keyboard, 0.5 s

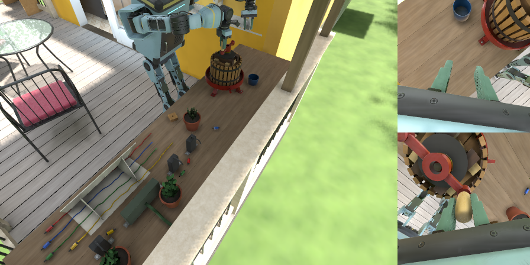R 160 797 1369, 2 100 0, 43 -1 -90, 25. L 379 848 1706, 3 90 -43, -100 0 -8, 40. Base. Camera 1168, 0 78 63, 100 0 0

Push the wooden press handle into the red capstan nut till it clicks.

R> f5 x25
